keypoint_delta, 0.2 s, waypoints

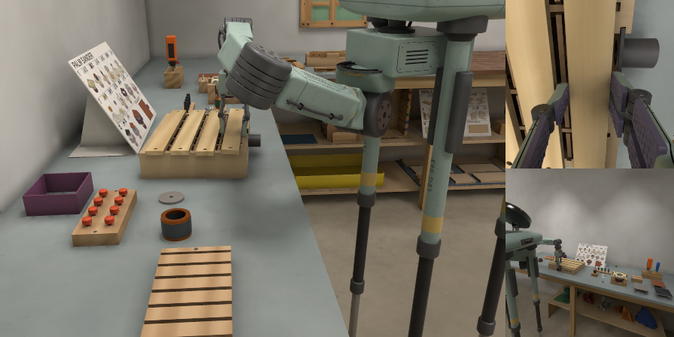R -57 363 1179, -7 100 1, 100 7 -2, 43. Base. Camera 455, -1 38 93, 100 1 0

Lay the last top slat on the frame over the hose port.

R493502500521503500503497500 B500499500
